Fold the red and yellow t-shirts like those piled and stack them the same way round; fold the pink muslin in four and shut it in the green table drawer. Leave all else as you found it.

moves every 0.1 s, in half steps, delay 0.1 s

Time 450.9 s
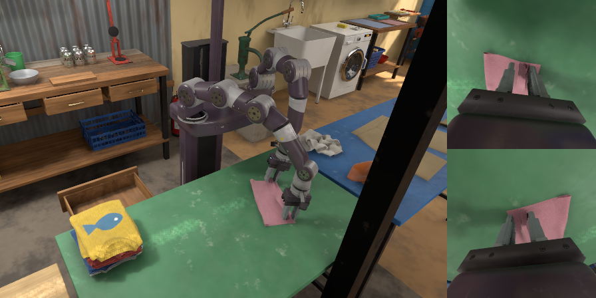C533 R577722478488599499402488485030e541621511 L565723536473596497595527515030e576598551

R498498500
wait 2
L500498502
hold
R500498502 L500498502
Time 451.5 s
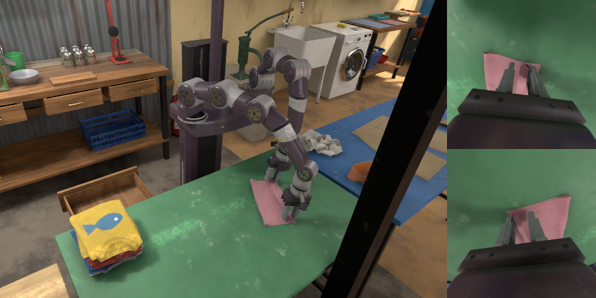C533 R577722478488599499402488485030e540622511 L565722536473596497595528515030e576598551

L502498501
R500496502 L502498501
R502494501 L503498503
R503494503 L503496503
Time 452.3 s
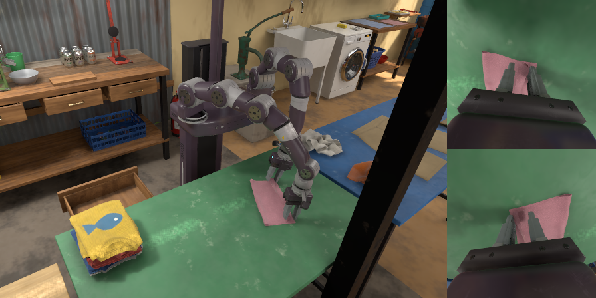C533 R578720478488599499402488485030e541621511 L567722537473596497595528515030e578597552

R500488500 L502490501
R498486500500500498500 L502488501500502500500
R498484500499502496500 L500486502
R499482502499502496500 L500484502500502498500
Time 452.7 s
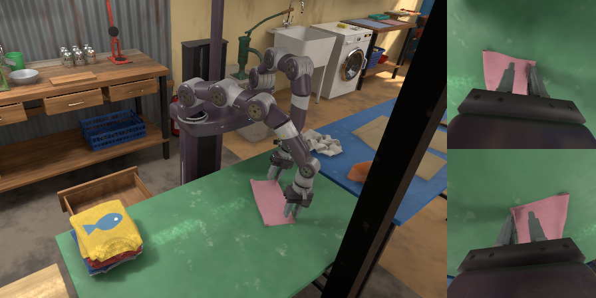C533 R578718478489599499402489485030e541619511 L568720536473596497595528514030e578596552

R498478500501502496500 L500480502499504496500
R496476501501504496500 L500476502
R496474501499504496500 L500476502500502498500
R497474503499502496500 L500474502500504498500
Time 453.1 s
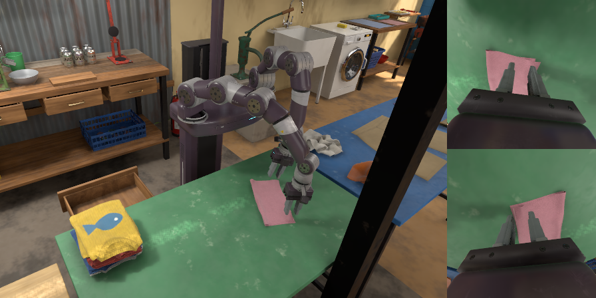C533 R578714478492600499401492488030e539614511 L568715537474597497596526512030e577592553

R497474503501504496500 L500474502500506498500
R495474503501512496500 L503476503499512496500
R489474507500522498500 L505476503497520495500
R481474517500530498500 L507474502496528493500
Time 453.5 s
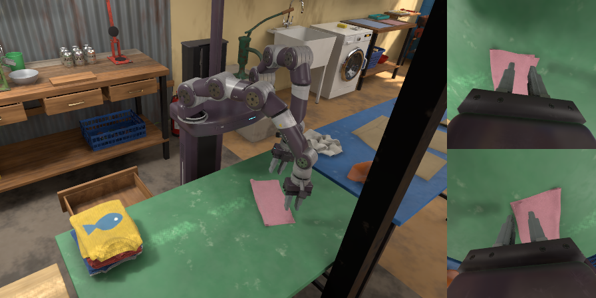C533 R578709478495600499400495493030e537608512 L569710537476597498597524506030e576587555

R471472525500534498500 L509474504496534491500
R463470534500536498500 L512472505494536491500
R456472539499538496500 L512474505494536491500
R453476542501538498500 L514478505495536489500
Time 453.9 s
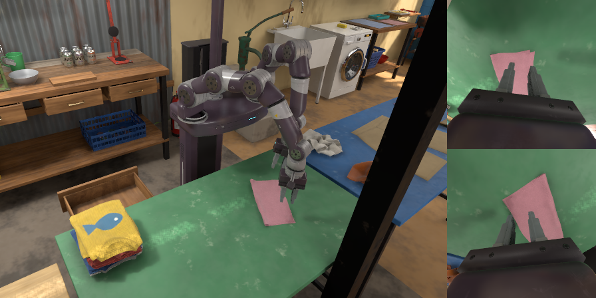C533 R572703483497600499402498518030e534597514 L571704537481598499597518482030e574581558

R451480543501536498500 L512482505495536489500
R452488540500536498500 L509488504496536491500
R456492539500538500500 L509492502496536493500
R457496545502536500500 L507496502496536493500
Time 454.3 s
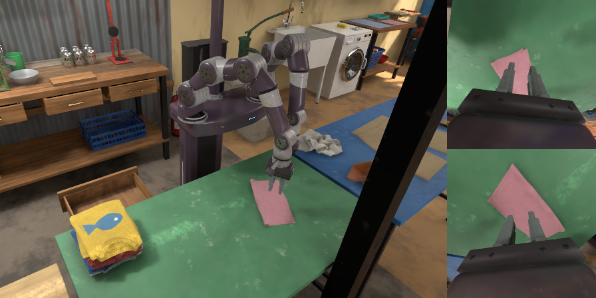C533 R561699492500600499411501545030e528587518 L574700538488599499589510455030e573577560

R458498549502536501500e495472514 L505498503498536492500e499500502
R459498553500536502500e497474515 L505500503498538492500
R462500556500536500500e494478520 L504500501498536492500e498502500
R464500556500536500500 L504498501501536494500
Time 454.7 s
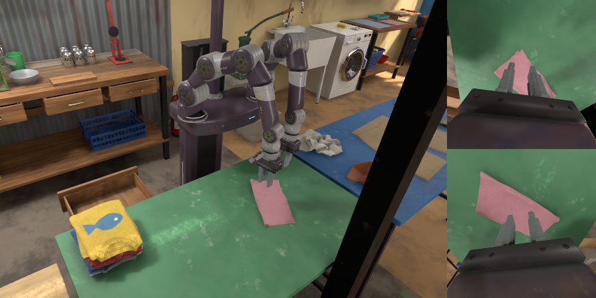C533 R552699502501600499427501568030e526580522 L576700538493600500572505431030e572577561

R468498553500536502500 L504496501499536494500
R473498552502536501500 L502498501499536494500
R478500546502534500500 L500500502499534494500
R481502542500528500500 L500502500499526496500
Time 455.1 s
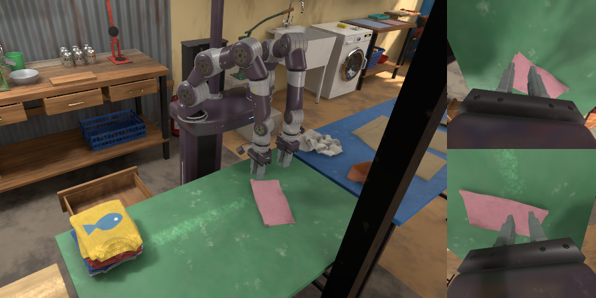C533 R545699514500600500449501586030e524576528 L577700538498600501550502414030e570577561

R485504539500522502500 L498502500500520498500
R488506536502518500500 L496506501500518498500
R488510536502516500500 L494510501500518498500
R491512533500516500500 L492510500500516500500
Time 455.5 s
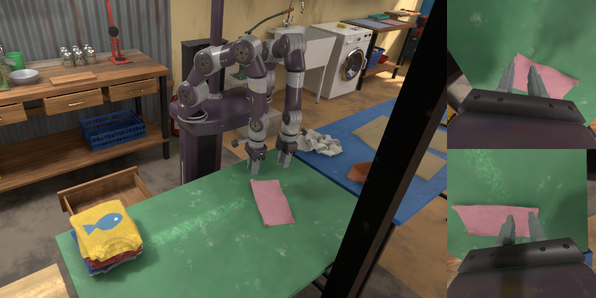C533 R542700522500600500466500594030e525576532 L577701538500600500534500406030e570578560

R495512530500516500500 L492512500500514500500
R496512526500512500500 L494512499500514500500
R499512521500510500500 L494510499498512500500
R500508516500510500500 L494508499498510500500
